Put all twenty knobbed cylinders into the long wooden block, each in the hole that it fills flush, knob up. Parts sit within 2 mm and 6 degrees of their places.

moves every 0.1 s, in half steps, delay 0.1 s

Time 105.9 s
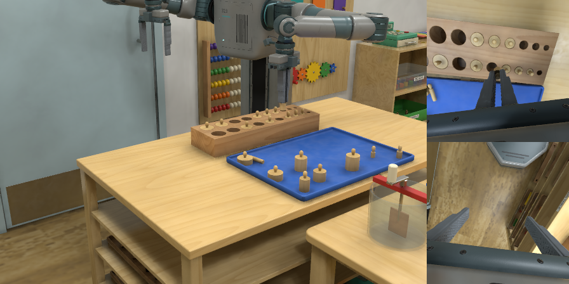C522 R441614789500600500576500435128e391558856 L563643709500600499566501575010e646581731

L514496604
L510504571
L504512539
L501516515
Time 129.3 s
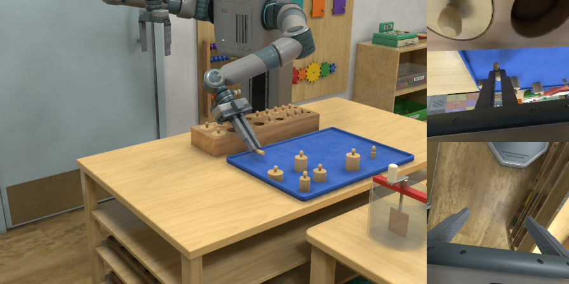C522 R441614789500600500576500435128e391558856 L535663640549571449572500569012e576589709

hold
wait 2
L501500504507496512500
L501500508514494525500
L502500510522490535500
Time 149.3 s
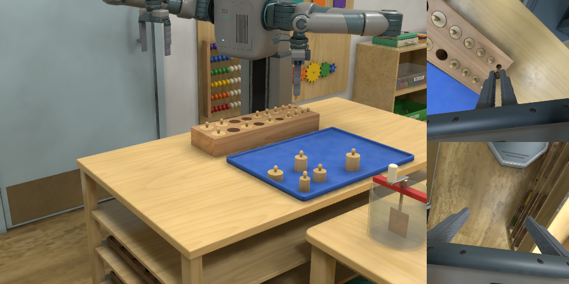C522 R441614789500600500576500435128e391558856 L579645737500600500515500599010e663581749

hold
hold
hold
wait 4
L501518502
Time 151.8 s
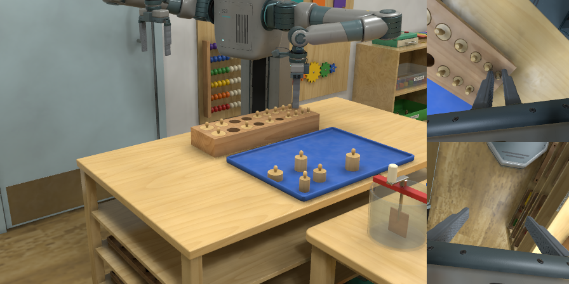C522 R441614789500600500576500435128e391558856 L579657737500600500515500599018e663581748

L499470503
L499442503500500500515
L500422504
L501420504
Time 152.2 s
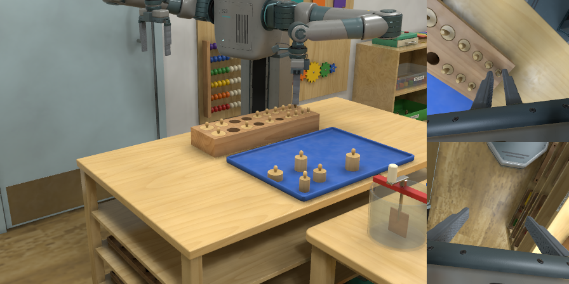C522 R441614789500600500576500435128e391558856 L579652737500600500515500599033e663581749

L501442504
hold
hold
hold
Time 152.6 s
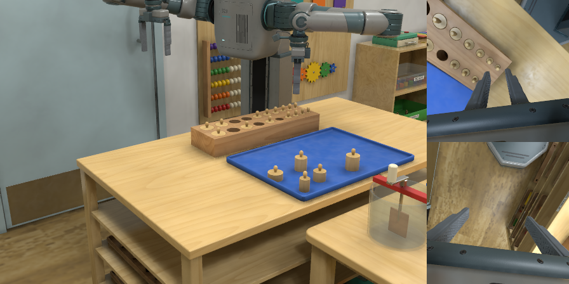C522 R441614789500600500576500435128e391558856 L579643737500600500515500599033e663580749

hold
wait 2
B504499500
B514496500
B528493500
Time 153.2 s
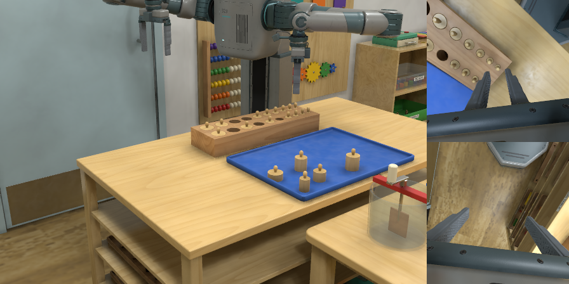C522 R441613789500600500576500435128e389558855 L579643737500600500515500599033e661580747

B540490500
B546489500
B544489500
B537491500
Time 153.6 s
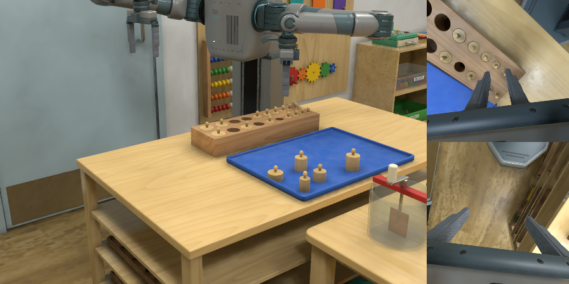C522 R428614779500600500576500435128e377558847 L565643727500600501515499599033e649580739

B525494500
B511497500
hold
hold
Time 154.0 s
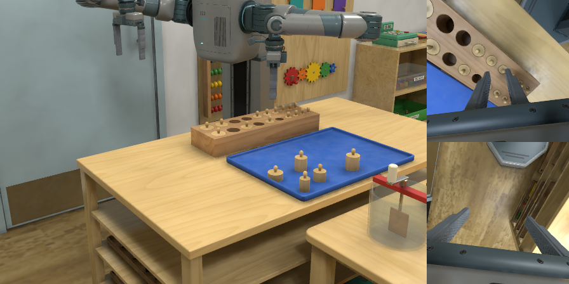C522 R418614773500600500576500435128e368558840 L556643721500600501515499599033e640580733

L498498501
hold
hold
hold
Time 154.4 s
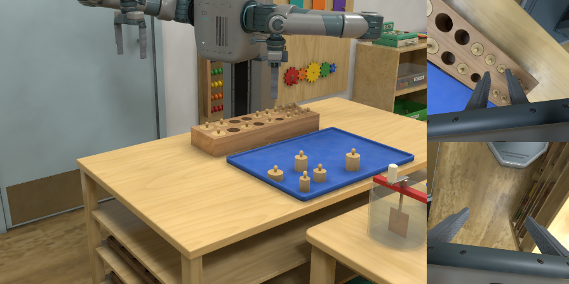C522 R419614773500600500576500435128e368558840 L556643721500600500515500599033e640580732

hold
hold
hold
hold
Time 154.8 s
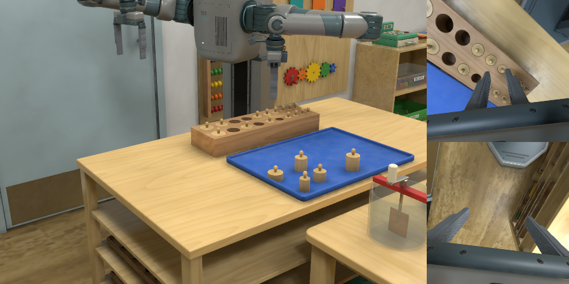C522 R419614773500600500576500435128e368558840 L556643721500600500515500599033e640580732

L512492476
L529486448
L547484416
L556490395
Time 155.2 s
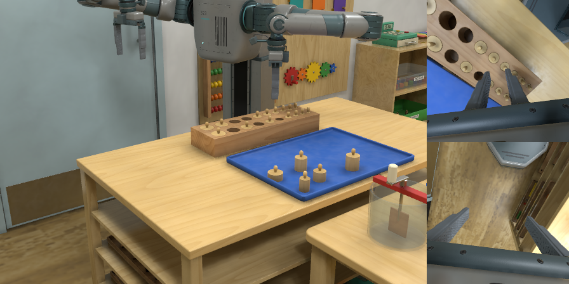C522 R418614773500600500576500435128e368558840 L559641715500600501515499599033e642580735

L561498385
L561504380
L563508380
L563510378
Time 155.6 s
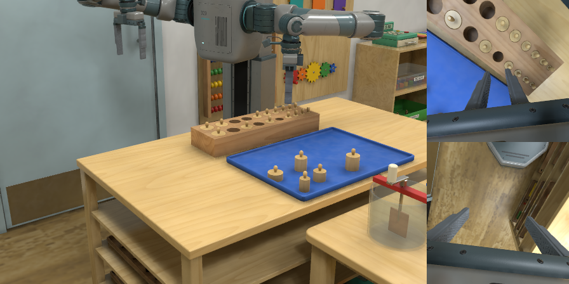C522 R418614773500600500576500435128e368558840 L570641695500600501515499599033e643579736

L563512380
L563514380
L563516380
L561518378
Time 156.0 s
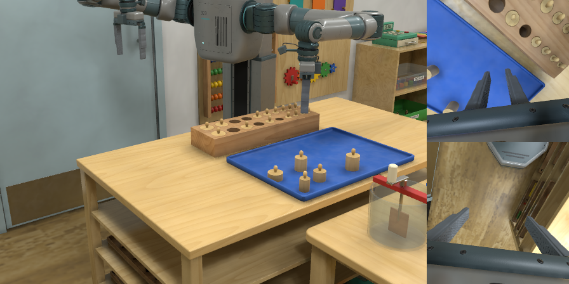C522 R418614773500600500576500435128e368558840 L581644673499600502515498599033e640579732

L561518378
L561518380
L561520380
L561520380
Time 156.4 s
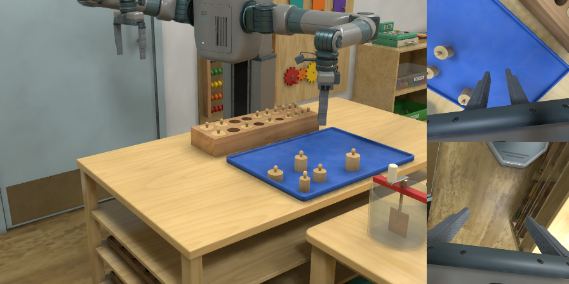C522 R418614773500600500576500435128e368558840 L590647655499600502515498599033e635580727

Re501500497 L560520383e428508435
L556520389495500498500
L548516402
L539514423
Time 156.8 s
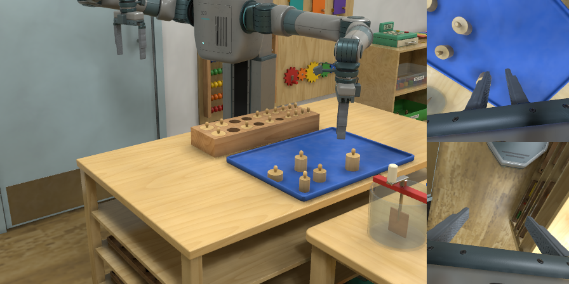C522 R418614773500600500576500435128e368558840 L602652632499600501515499599033e620582713

L525508452
L512502476
hold
hold
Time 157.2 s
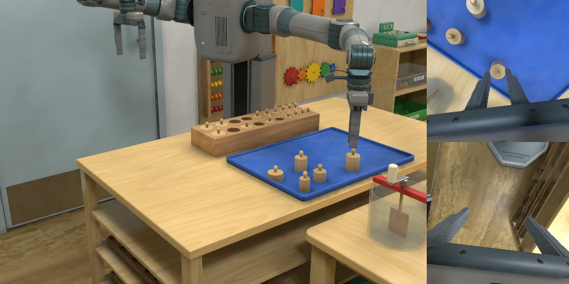C522 R418614773500600500576500435128e368558840 L607653623500600500515500599033e613583708

hold
L499498503
hold
L500508504500500500490
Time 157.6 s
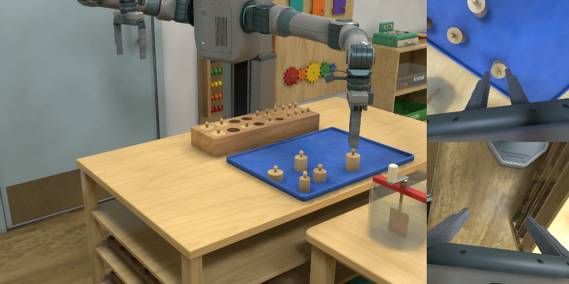C522 R418614773500600500576500435128e368558840 L607654623500600500515500599033e613583708

L504530505
L507544506
L504538505
L501520504
